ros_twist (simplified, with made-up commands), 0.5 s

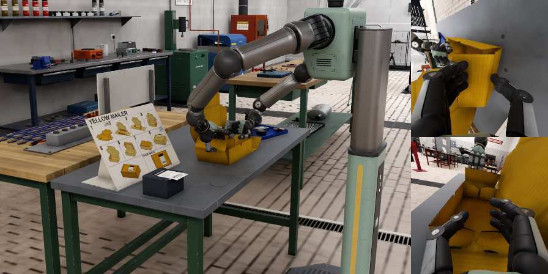R 526 -82 86, 0 99 -14, 96 4 26, 39, tips 0 -29 145, 23 28 147, 0 28 147, -23 28 147. L 493 175 108, 1 -78 -63, -1 63 -78, 42, tips 0 30 145, 23 -29 147, 0 -29 147, -23 -29 147. Base. Camera -502 2035 661, 48 -85 -24, -87 -49 0

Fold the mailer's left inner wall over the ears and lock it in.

right_twist: {linear: {x: 0.000, y: 0.000, z: 0.000}, angular: {x: 0.00, y: 0.00, z: 0.00}}
right_gripper: {position: 0.043}
right_thumb: {thumb_x: 0.000, thumb_y: 0.000, thumb_z: 0.000}
right_index: {index_x: 0.000, index_y: 0.000, index_z: 0.000}
right_middle: {middle_x: 0.000, middle_y: 0.000, middle_z: 0.000}
right_ring: {ring_x: 0.000, ring_y: 0.002, ring_z: 0.000}
left_twist: {linear: {x: -0.001, y: -0.080, z: -0.053}, angular: {x: 0.16, y: 0.00, z: 0.00}}
left_gripper: {position: 0.048}
left_thumb: {thumb_x: 0.000, thumb_y: 0.001, thumb_z: 0.000}
left_index: {index_x: 0.000, index_y: 0.004, index_z: 0.000}
left_middle: {middle_x: 0.000, middle_y: 0.001, middle_z: 0.000}
left_ring: {ring_x: 0.000, ring_y: -0.002, ring_z: -0.002}
cmd_vel: {linear: {x: 0.000, y: 0.000}, angular: {z: 0.000}}
